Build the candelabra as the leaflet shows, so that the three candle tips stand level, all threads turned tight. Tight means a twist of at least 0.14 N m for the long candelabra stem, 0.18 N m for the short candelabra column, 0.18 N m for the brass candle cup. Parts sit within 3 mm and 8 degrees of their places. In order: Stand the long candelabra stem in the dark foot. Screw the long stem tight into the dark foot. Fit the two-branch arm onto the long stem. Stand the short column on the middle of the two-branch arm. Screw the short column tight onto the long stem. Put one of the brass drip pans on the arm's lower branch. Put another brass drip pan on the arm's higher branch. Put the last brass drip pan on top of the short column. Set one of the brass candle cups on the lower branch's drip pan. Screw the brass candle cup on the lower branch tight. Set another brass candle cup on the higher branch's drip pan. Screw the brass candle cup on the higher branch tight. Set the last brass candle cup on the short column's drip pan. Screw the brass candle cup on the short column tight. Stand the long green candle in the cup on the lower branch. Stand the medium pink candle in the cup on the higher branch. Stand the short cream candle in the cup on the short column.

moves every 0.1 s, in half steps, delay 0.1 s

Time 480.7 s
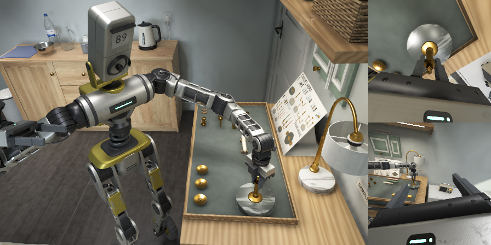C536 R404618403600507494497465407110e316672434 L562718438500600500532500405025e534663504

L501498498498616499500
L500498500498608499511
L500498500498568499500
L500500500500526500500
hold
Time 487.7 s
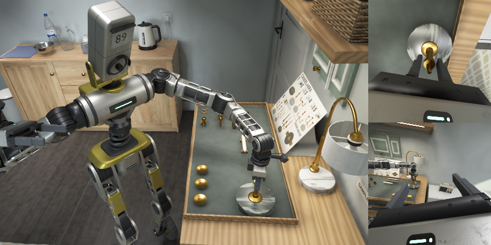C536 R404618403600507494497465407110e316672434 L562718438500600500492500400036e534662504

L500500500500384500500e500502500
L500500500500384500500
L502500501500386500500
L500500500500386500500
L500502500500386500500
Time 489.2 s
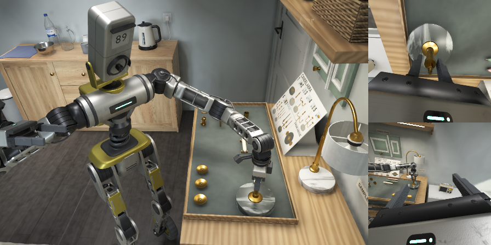C536 R404618403600507494497465407110e316672434 L562718438500600500508500600036e531670503

L500500500500386500500
L500500500500386500500
L500502500500386500500
L500500500500392500500
L500500500500432500500
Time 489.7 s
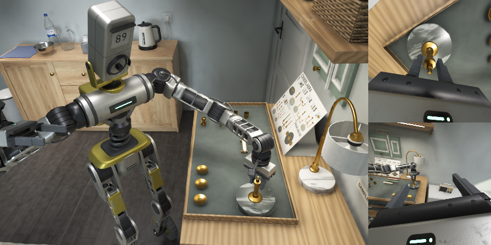C536 R404618403600507494497465407110e317672434 L562718438500600500419500558036e529672501

L500500500500474500500
hold
hold
L500500500500502500464
L500500500500508500500
L500500500500542500500
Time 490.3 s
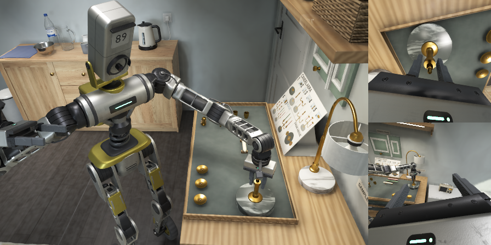C536 R404618403600507494497465407110e317672434 L562718438500600500413500549036e529673501

L500500500500578500500
L500500500500602500500e511484509
L502500501500610500500
L502500501500614500500
L502500501500614500500
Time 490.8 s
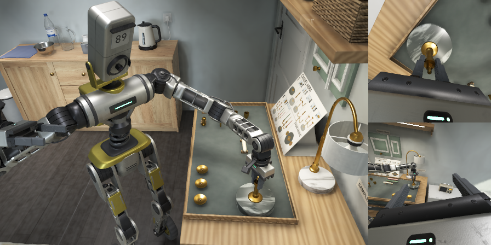C536 R404618403600507494497465407110e316672434 L562718438500600500474500596025e531670503

L503500499500616500500
L501500498498614499500
L501500498498614499500
L501500498500616500500
L501500498500616500500e507482505
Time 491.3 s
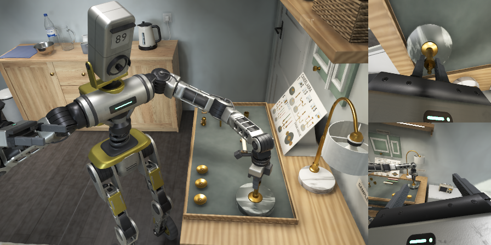C536 R404618403600507494497465407110e316672434 L562718438500600500570500571025e532668503

L501500498500614500500
L501500498500614500500
L501500498500616500500
L501500498500616500500
L499500497500614500500
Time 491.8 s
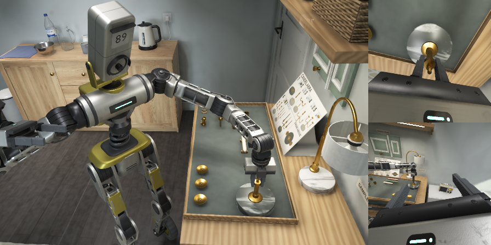C536 R404618403600507494497465407110e317672434 L562718438500600500597500474025e533665504

L499500497500614500500
L499500497500616500500
L499500497500616500500
L498500499500614500500
L498500499500610500500e505486504
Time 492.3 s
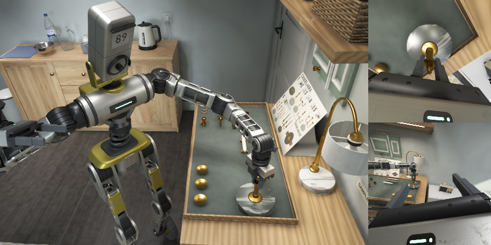C536 R404618403600507494497465407110e317672434 L562718438500600500526500404025e534663504

L498500499500602500500
L498500499500586500500
L500500500500570500500
L500500500500552500500
L500500500500538500500
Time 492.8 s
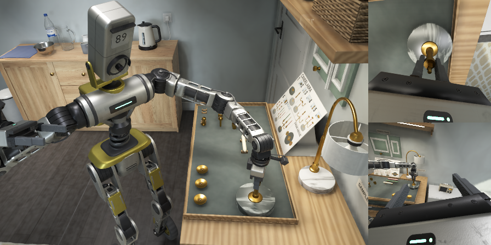C536 R404618403600507494497465407110e316672434 L562718438500600500451500413026e535661505

L500500500500526500500
L500500500500518500500
L500500500500510500500
hold
hold
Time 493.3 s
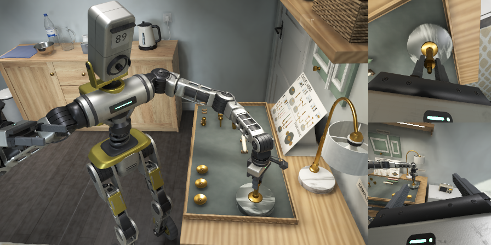C536 R404618403600507494497465407110e316672434 L562718438500600500437500423025e535661505

L500500500500500500511
hold
hold
hold
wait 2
L500500500500454500500
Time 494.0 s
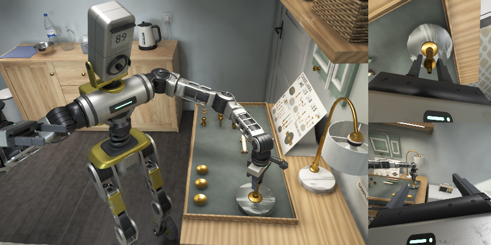C536 R404618403600507494497465407110e316672434 L562718438500600500437500423036e535661505

L500500500500408500500
L500500500500388500500
L500500500500394500500
L500500500500432500500
L500500500500474500500
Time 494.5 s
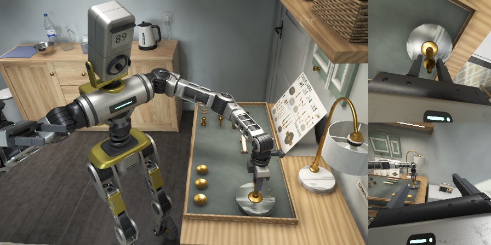C536 R404618403600507494497465407110e316672434 L562718438500600500513500401036e534663505

hold
hold
L500500500500500500464
L502500501500506500500
L502500501500536500500
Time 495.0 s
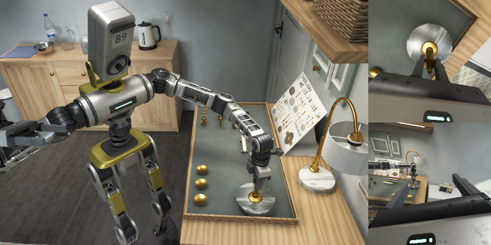C536 R404618403600507494497465407110e316672434 L562718438500600500513500401025e534663505

L500500500500570500500e504488500
L500500500500588500500
L500500500500590500500
L500500500500582500500
L500500500500570500500
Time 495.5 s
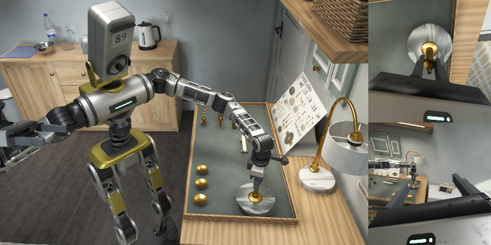C536 R404618403600507494497465407110e316672434 L562718438500600500447500415026e534661505

L500500500500552500500
L500500500500536500500
L499500502500526500500
L499500502500520500500
hold
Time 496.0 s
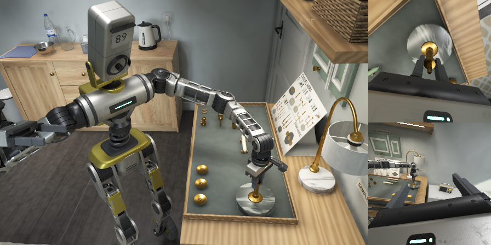C536 R404618403600507494497465407110e316672434 L562718438500600500423500436025e535661505

hold
L500500500500502500511
hold
hold
hold
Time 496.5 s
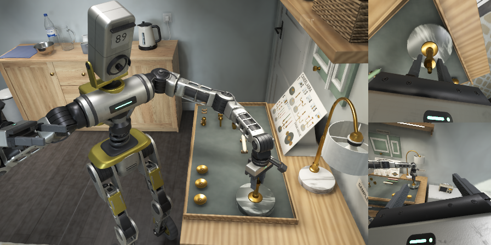C536 R404618403600507494497465407110e317672434 L562718438500600500422500438036e535661505

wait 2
L500486500
L500470500
L500452500
L500440504500500500514
L497434532
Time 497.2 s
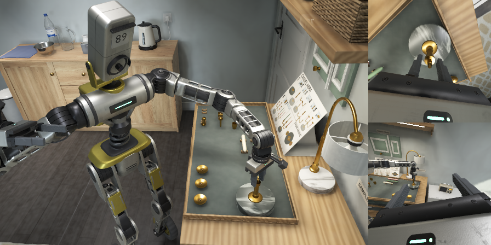C536 R404618403600507494497465407110e316672434 L562711438500600500422500438036e536657506

L492436564
L489452591e521480598
L488468604
L485480609
L484484613
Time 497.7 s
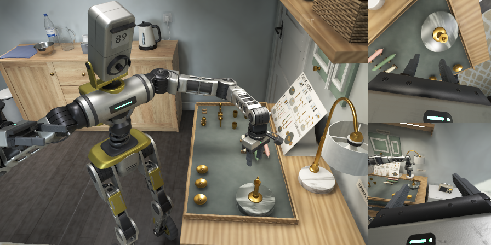C536 R404618403600507494497465407110e316672434 L559698458501600500422500438050e540653530

L484486613501500503500
L484486613
L485490611
L486490612502498501500
L486492614504486500500
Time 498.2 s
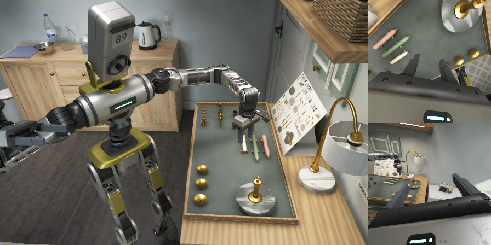C536 R404618403600507494497465407110e316672434 L555694488500600500422500438050e533647559

L485494615511472500500
L485498615519450497500
L486500618523430492500
L486506618525420487500
L486510618527418483500
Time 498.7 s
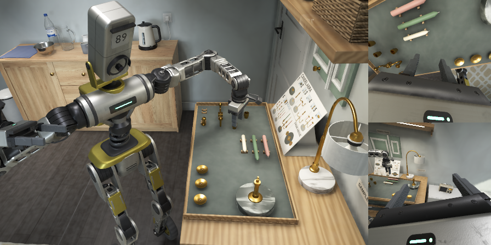C536 R404618403600507494497465407110e316672434 L551693519502599514455513412050e520637578

L487516616528418480500e454474541
L487522616526420474500e450474539
L486528614522422470500e447470536
L486532612515422470500e447468532
L487538606507422468500
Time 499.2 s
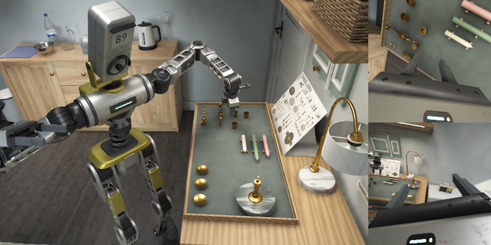C536 R404618403600507494497465407110e316672434 L547699550504593537530535411050e506629589

L488542604501422468500
L487548601499424467500
L488550599497424466500e453488519
L487556595497424466500e460502517
L490562589496428468500e472510514
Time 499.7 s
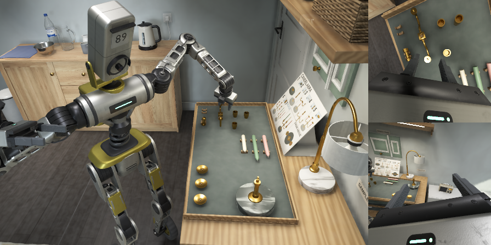C536 R404618403600507494497465407110e316672434 L544711577504591540588516455050e493625594

L491568577498446475500e491514507
L493568560500464485500e506516502
L496556535500482491500
L500538515
L500518504500500500500
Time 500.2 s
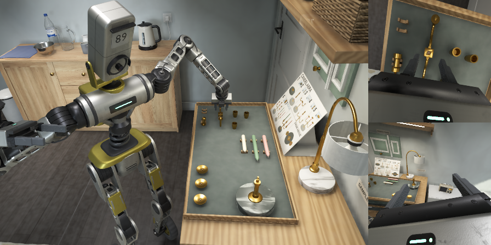C536 R404618403600507494497465407110e316672434 L542728593504591540600500490050e494629595

hold
L500500500
hold
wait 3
L498510504
L499522508
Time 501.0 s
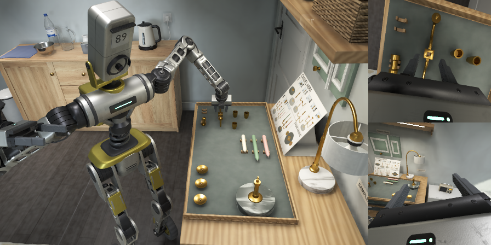C536 R404618403600507494497465407110e316672434 L542730593504591540600500490050e495629595

L498538514
L499548522
L500542520
L501528513e510518498
L500514504e502512501
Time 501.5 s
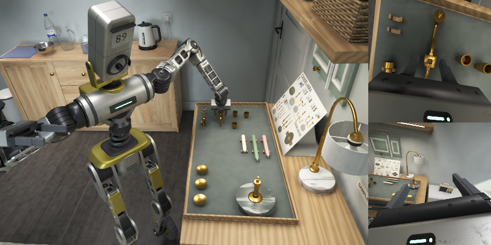C536 R404618403600507494497465407110e316672434 L542740598504591540600500490050e499633593

Le503504499
L500500500
L500500500500500500460
L500500500500500500460
L500500500500500500460
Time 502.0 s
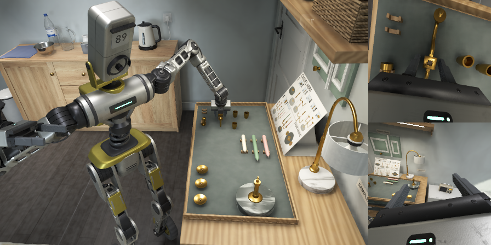C536 R404618403600507494497465407110e316672434 L542740598504591540600500490030e500633593

L500500500500500500490
L500500500500500500490
L500500500500500500490
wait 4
L500486500
L500472496
L502458475
L506450446
